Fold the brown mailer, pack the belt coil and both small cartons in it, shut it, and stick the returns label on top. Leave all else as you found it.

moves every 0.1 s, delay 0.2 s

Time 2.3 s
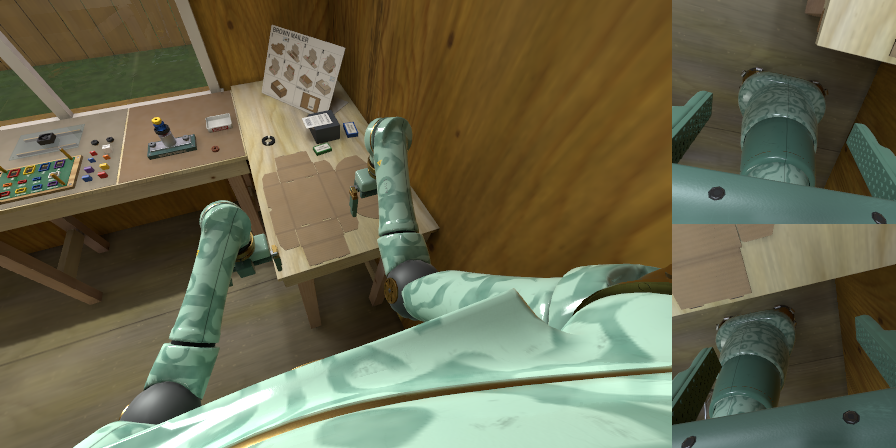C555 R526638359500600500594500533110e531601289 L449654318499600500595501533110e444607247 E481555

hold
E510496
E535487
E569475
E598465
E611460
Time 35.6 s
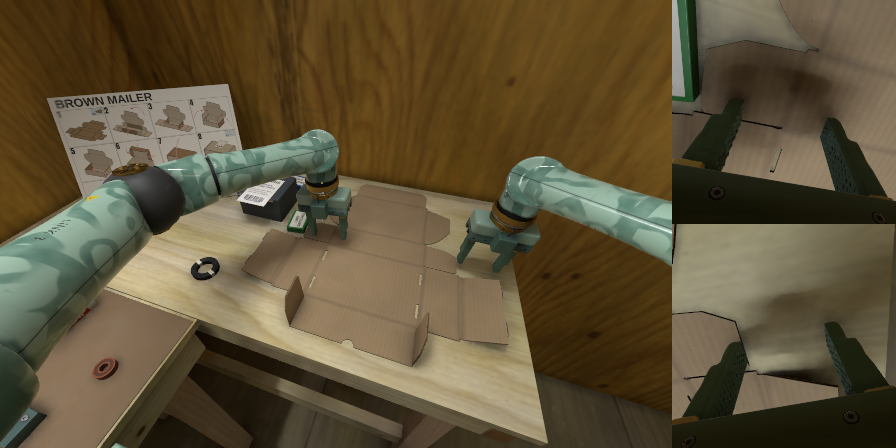C542 R576615342493600502596508474064e604547274 L494614366507600498596492474064e434553321 E516542

R493483473500502500500 L459485489500502500500
R492491467500503500500 L451494490500502500500
R492495464500503500500 L449496490500502500500
R493499463 L451498489499503501500
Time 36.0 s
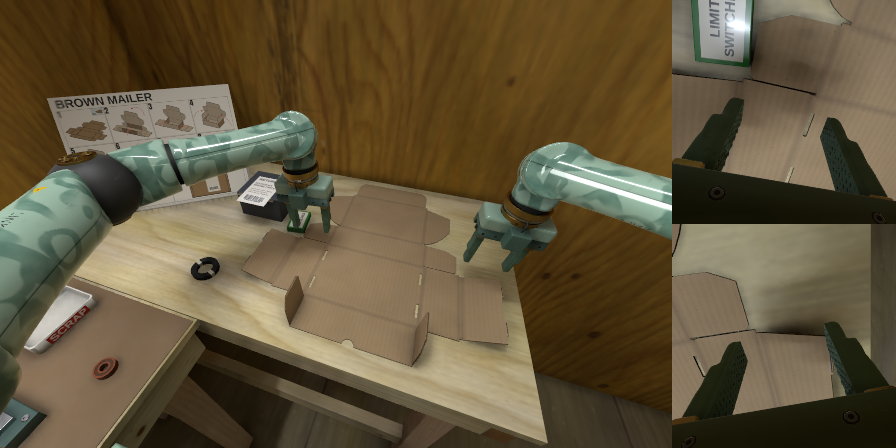C542 R574606333493600503596507472064e612541268 L479606362508600499596492472064e418549319 E516542

R495503464500502501500e516495482 L454502488
R498511470 L462512486
R499518477 L473522484500501500500
R498521488499500500500 L488526488
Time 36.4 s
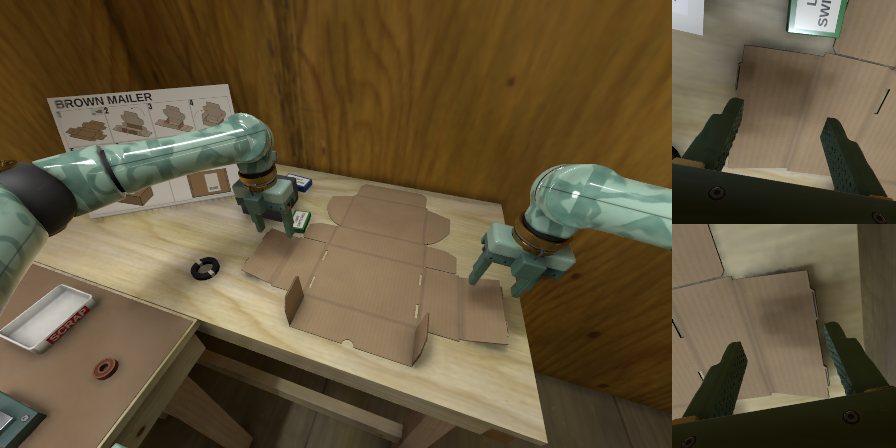C542 R572608319493600504595508469064e619540260 L461608357507600498595493469064e402550312 E516542

R497518496 L499524494
R495511502 L505515498
R493503502 L507505498
R492498502500500501500 L507498497
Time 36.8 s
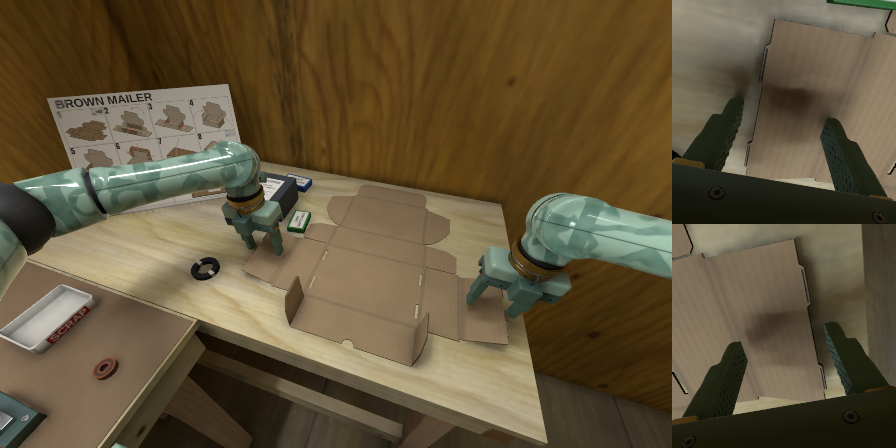C542 R570615316493600503595508469064e619543260 L459618354507600498595493468064e400554310 E516542

R494497501 L506496497
R496496501501500502500 L506491498499500498500
R496494501501500503500 L507486497498500496500
R494491501502500505500 L508485497498500494500
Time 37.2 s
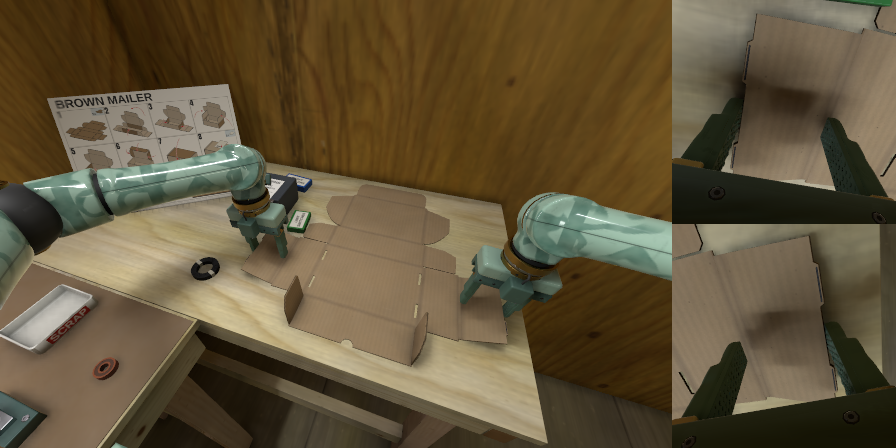C542 R569614316492600503595509469065e618543261 L461616353507600498595492469065e401553310 E516542

R495491501502500505500 L509488496498500494500
R503494496 L514493491
R514498490500499502500 L520498486
R520500486 L525500483
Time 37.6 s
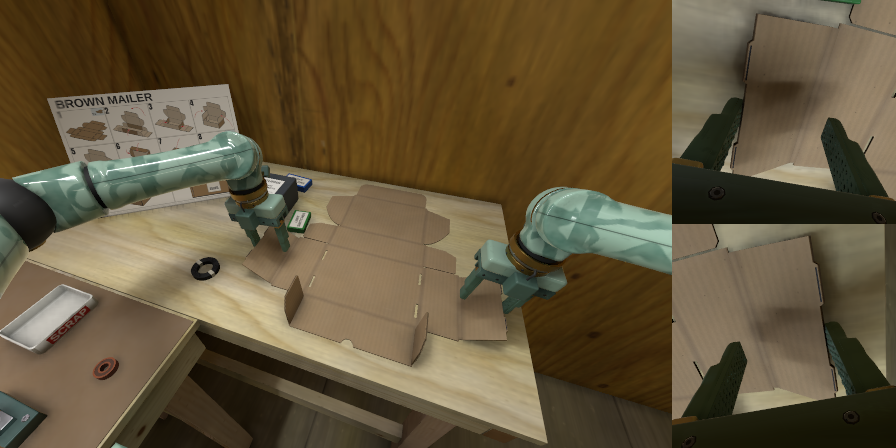C542 R569611316487599505594514469065e620543259 L464611352513599496594486469065e400552310 E516542

R522500485 L525500483
R521500486 L524500483500499499500
R520500487 L521500485
R513500491 L514500490
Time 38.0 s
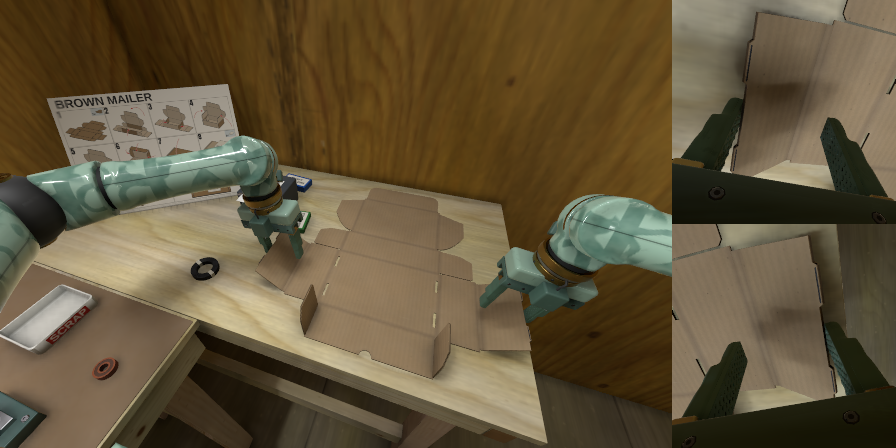C542 R577611311486599505594515470064e625543250 L473611346513599496594486470064e403552312 E516542

hold
hold
L500500499
hold
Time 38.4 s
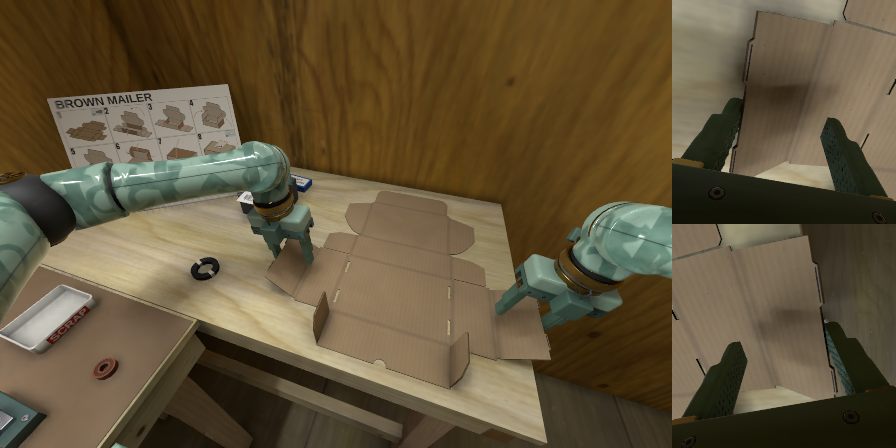C542 R580611308486599505594515470064e627543247 L476611343514599496594486470064e405552313 E516542

R496496501501500503500 L504496499499500498500
R488487504503500508500 L510486498497501492500
R479480507504500512500 L518479496496501487500
R474479509505500514500 L523479493495500485500
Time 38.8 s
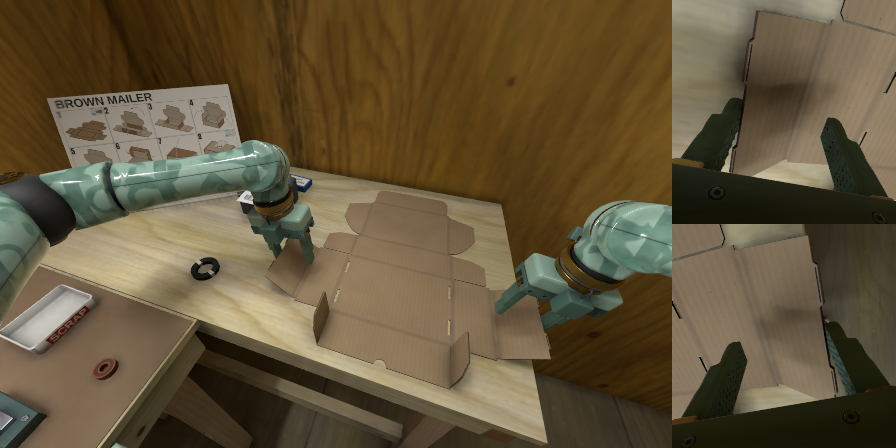C542 R579609309482598506593519470065e627543246 L478609343518598494594481470064e405552313 E516542

R472483509504500513500 L527484491496500488500
R472491509 L528491491498500493500
R475497508501500503500 L525496492
R483500505 L516499495
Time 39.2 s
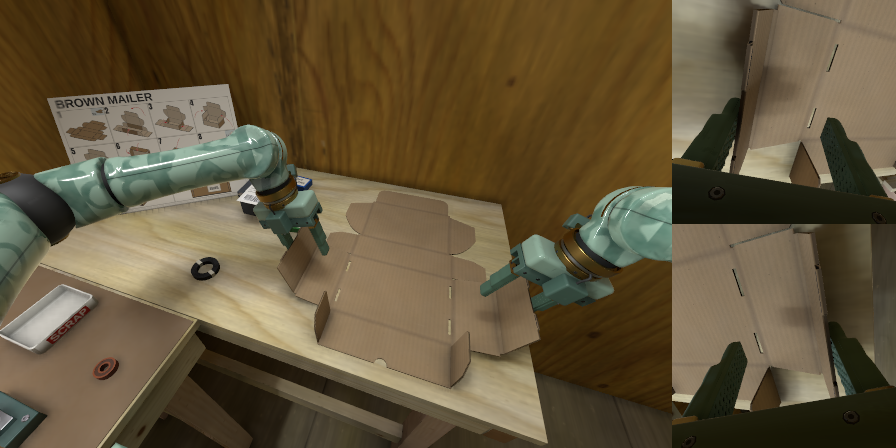C542 R568602313467594511589535471064e627543248 L488602340533594490589466471064e406552314 E516542

R498499500 L502499499
R518495493501500502500 L482495505499500498500
R532492489501500503500 L467492510499500497500
R538493487502500505500 L461493512499500495500
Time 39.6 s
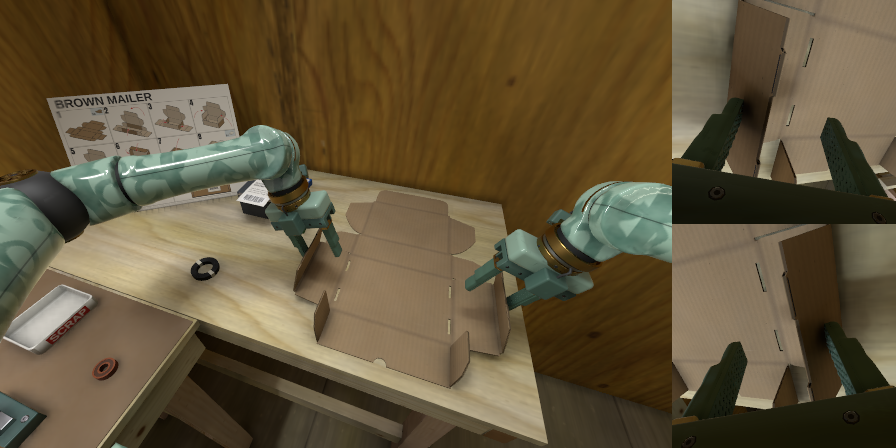C542 R569601312465593512588537471064e627543248 L487601341535593489589464471064e406552314 E516542

R538499487502500507500 L462499512498500492500
R536510488503500510500 L465510511496500489500
R529515490503500511500 L472515509496500490500
R516510494 L485510505498500494500
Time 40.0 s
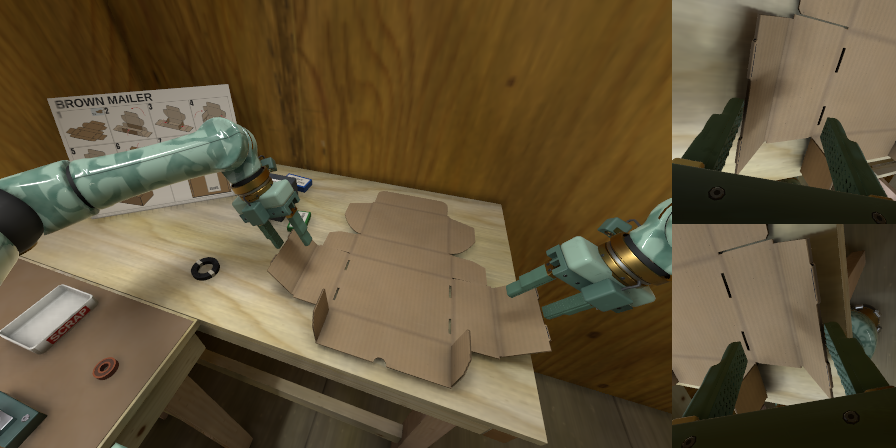C542 R582601308456589515584546472064e632545234 L474601345544589486584454473064e395553306 E516542

R505503498
hold
hold
R490518502501499504500 L509518496499500497500
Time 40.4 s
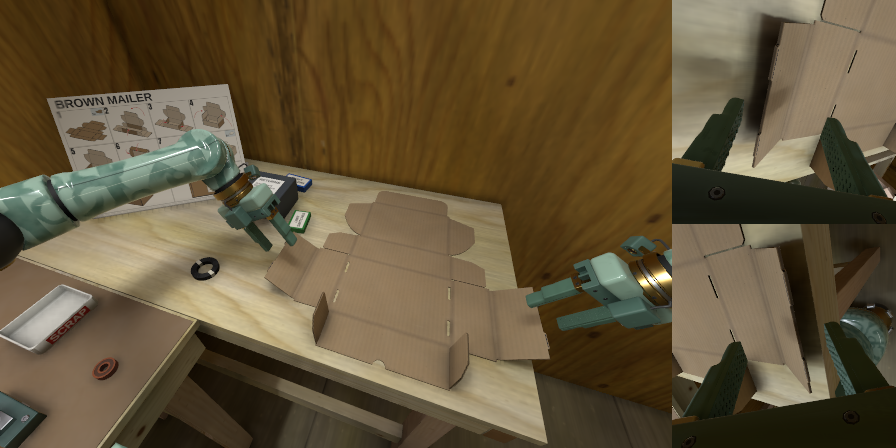C542 R586604307451586516581551473064e633547230 L470604346549586484582449474064e392555304 E516542

R480533504502499507500 L518533493498500494500
R474526506502500504500 L524525491
R474504508501501499500e496500514 L526504491500500500500
R472493508500501497500 L526493490501500503500
